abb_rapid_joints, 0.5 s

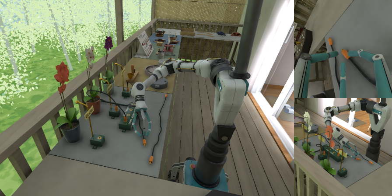R joints 80 38 -97 95 -51 51 -81, 452 105 45, -31 74 -60, 24 -55 -80, 30, tips 0 -21 200, 19 11 199, -19 11 200. Torso joints 252. Base. Camera 318 805 757, 15 -83 -54, -98 -20 4
MoveAbsJ [79.6,38.3,-96.8,94.6,-51.0,51.0,-81.0], vmax, fine, tool0;
g_MoveTo 30.3;
Set_thumb [0.0,-21.3,199.7];
Set_index [18.7,11.1,199.5];
Set_middle [-18.7,10.7,199.6];
Set_torso [252.3];
Set_base [0.0,0.0,0.0];

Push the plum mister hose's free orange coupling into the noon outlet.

MoveAbsJ [77.4,38.1,-98.4,93.6,-50.9,48.2,-83.2], vmax, fine, tool0;
g_MoveTo 15.2;
Set_thumb [0.0,-15.9,198.7];
Set_index [13.6,7.7,198.5];
Set_middle [-12.0,6.7,198.9];
Set_base [-0.1,-0.1,0.0];
